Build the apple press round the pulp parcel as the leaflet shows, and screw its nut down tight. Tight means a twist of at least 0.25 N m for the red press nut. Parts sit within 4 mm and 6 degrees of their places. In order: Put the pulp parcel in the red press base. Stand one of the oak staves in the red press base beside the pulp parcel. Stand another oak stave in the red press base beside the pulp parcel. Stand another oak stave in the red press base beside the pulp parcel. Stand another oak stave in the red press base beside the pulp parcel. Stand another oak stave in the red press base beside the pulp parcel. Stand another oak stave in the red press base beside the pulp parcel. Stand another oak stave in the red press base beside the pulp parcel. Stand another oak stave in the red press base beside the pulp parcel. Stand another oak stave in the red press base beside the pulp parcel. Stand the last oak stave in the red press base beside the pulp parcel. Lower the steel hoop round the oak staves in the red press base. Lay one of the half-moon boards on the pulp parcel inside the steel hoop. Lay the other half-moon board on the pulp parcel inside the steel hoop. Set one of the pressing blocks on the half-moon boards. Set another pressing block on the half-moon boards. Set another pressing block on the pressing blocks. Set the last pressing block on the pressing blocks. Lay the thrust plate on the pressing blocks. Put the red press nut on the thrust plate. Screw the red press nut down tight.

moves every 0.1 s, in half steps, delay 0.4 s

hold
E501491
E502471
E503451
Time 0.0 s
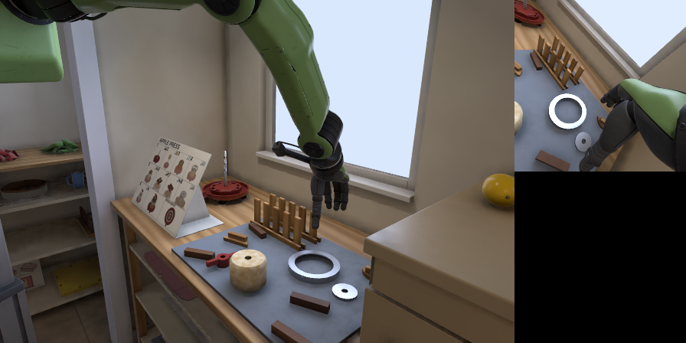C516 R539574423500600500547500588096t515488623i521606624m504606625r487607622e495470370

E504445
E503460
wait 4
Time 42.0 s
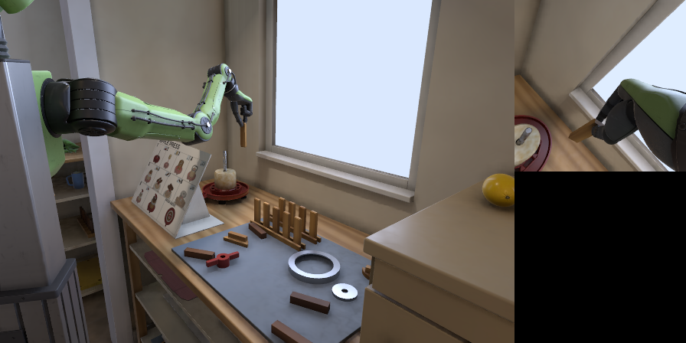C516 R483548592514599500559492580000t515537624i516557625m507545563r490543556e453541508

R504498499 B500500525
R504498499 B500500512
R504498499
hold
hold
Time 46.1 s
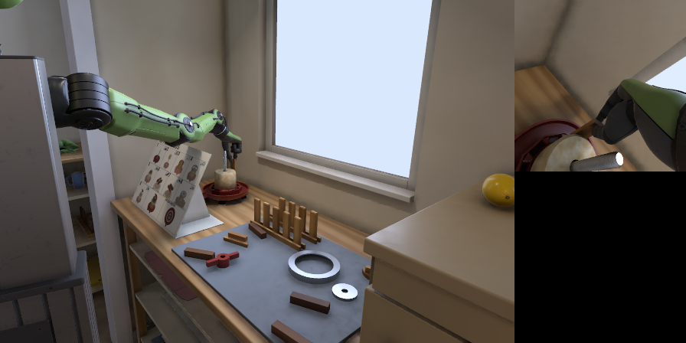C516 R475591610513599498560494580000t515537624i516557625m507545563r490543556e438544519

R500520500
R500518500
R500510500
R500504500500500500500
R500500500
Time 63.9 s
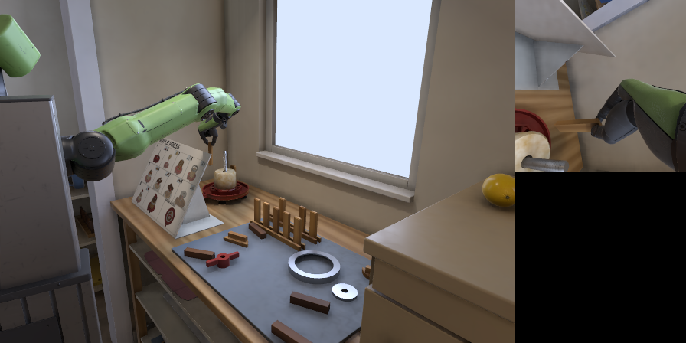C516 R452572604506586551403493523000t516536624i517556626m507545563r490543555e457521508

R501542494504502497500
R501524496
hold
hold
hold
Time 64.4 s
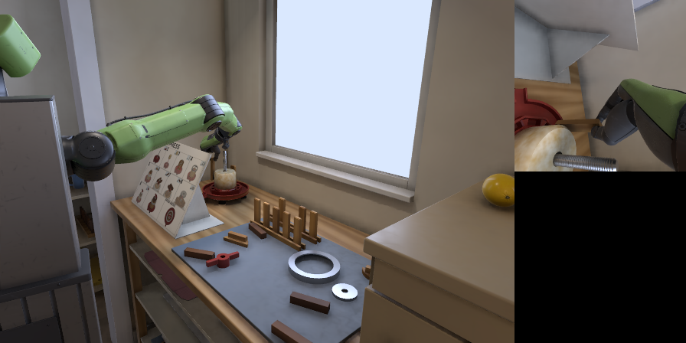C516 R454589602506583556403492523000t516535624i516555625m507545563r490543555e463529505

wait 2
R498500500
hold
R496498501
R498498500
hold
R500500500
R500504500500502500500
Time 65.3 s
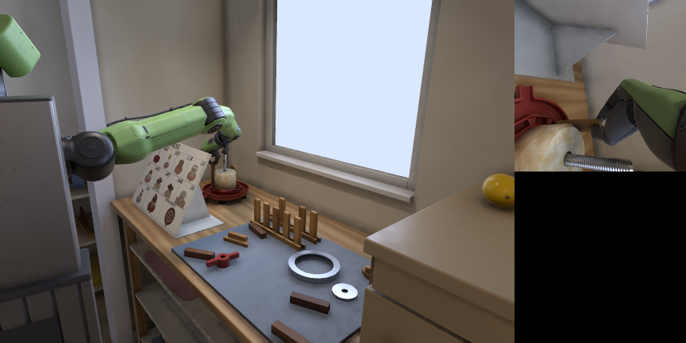C516 R454592602507582556403493523000t516535624i516555625m507545563r490543555e464531504

R500512500500502498500
R500518500499502496500
R498518500501502496500
R498518498
R497518496502502498500
R500514498
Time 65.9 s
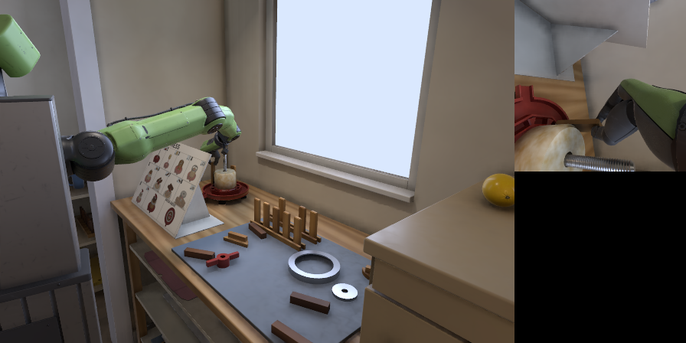C516 R454593602508582556403493524000t516535624i516555625m507545563r490543555e464531504

R500506500502500500500
hold
hold
Rt500508498i501492498
Rt500503499i500497499
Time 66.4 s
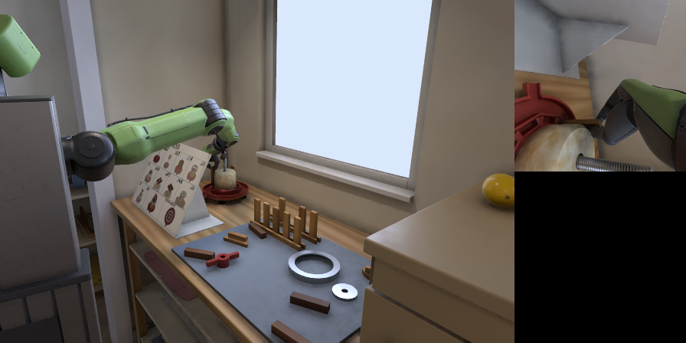C516 R453598602511581557403495525000t516536624i516555625m507545563r490543555e465532504

Rt500499500i500501500
Rt500498500i500502500
Rt500496500i500503500
Rt501495500i500503499
Rt501495500i500503499
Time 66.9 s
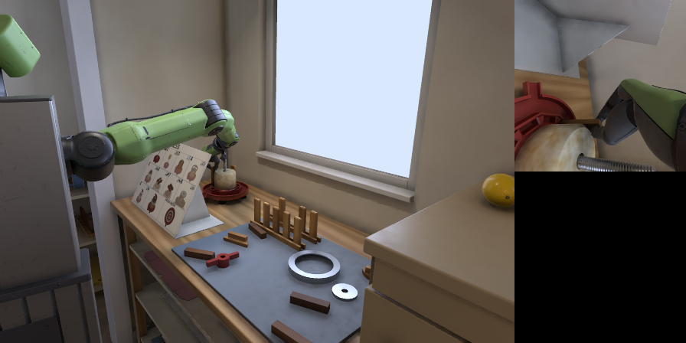C516 R453598602511581558403495525000t515535624i516556626m507545563r490543555e465532504

Rt501495501
R500498500t501496500
R500478500496496503500t501497501
R496454503494492503500t501497500
R480430503493490505500t499501500i499502500m500499504r500498504
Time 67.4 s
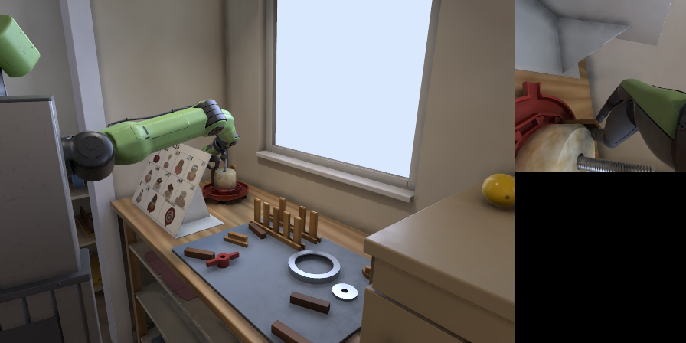C516 R453598602511581558403495525006t515532623i516560625m507545563r490543555e465532504

R464420503491490507500t499499500i499505500r500497506
R452418500493490507500m499499508r500498508
R447420499493490507500
R455416498495492507500r500500504
R467414496495494505500m500500502r500500503
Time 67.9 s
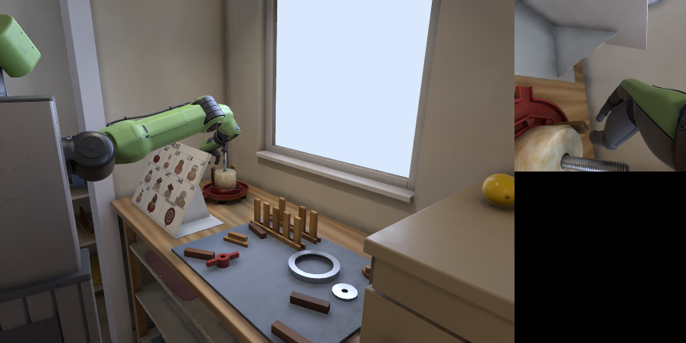C516 R452590602507583555402494521010t516528624i516562625m507544563r490543556e463529505

R498418498498498502500m500500502
R531430504502504498500m500500502
R564460508505508495500m500500502
R576490508507510493500m500501502
R555504505505506493500
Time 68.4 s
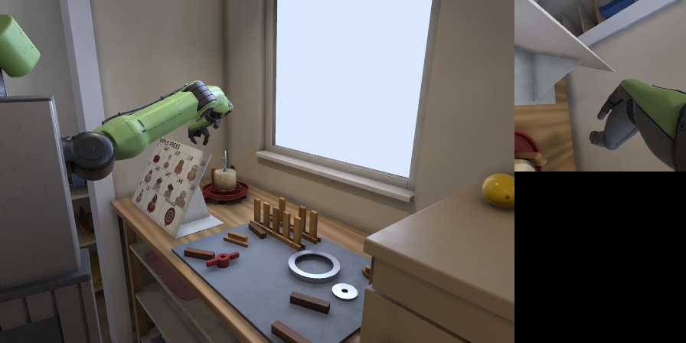C516 R440568602498586550402490514013t515527624i515567625m506543571r490540565e457518507

hold
hold
hold
hold
hold
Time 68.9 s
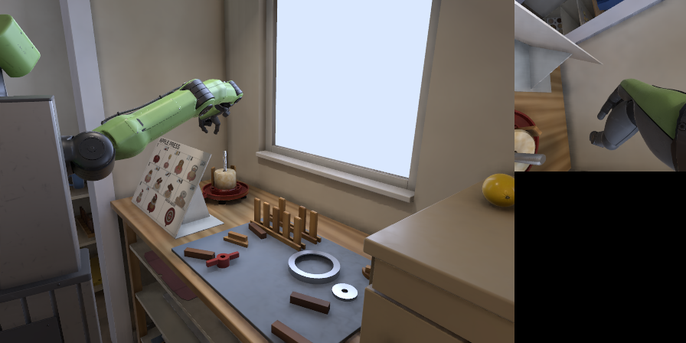C516 R454559603504584553402492519013t515527624i515567625m506543574r490541566e456518507

B500500498
B500500490
B500500478
R504500499 B500500465
R506500497 B500500453
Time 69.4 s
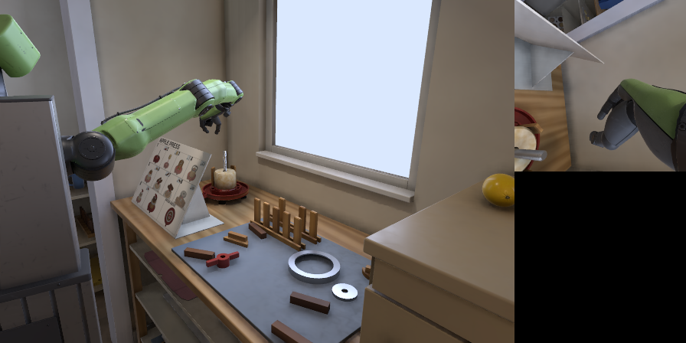C516 R454559603504584554402493519013t515527624i515567625m506544574r490541566e456518508

B500500443
R502498498 B500500436
R501498498500502500500 B500500429
B500500424
B500500419
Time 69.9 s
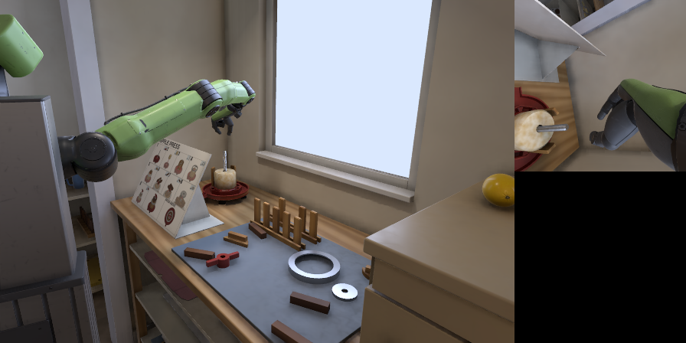C516 R471559595510584553404493528013t515527624i515567625m506544574r490541566e464518500

R501498497 B500500418
B500500418
B500500421
R498500501500500500500 B500500424
B500500430
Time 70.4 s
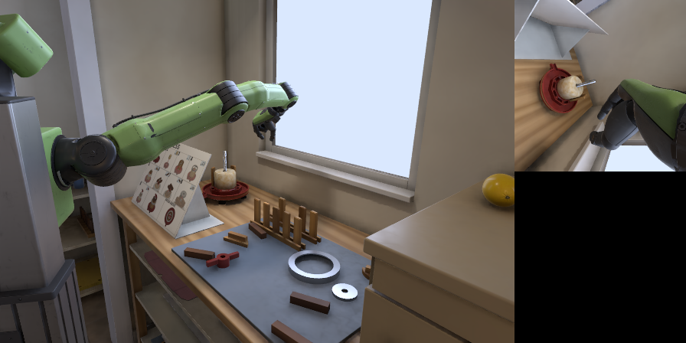C516 R515559564523585548415493552013t515527624i515567625m506544574r490541566e484518474

B500500437
R497498503 B500500447
B500500457
B500500468
R497500503 B500500479
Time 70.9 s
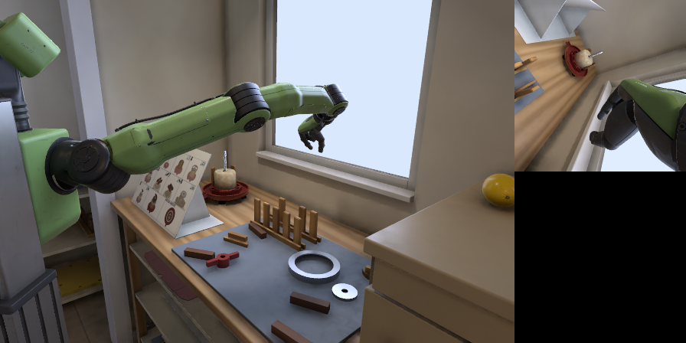C516 R552559518535585540433493574013t515527624i515567625m506544574r490541566e496518440

hold
R498500506
hold
hold
hold
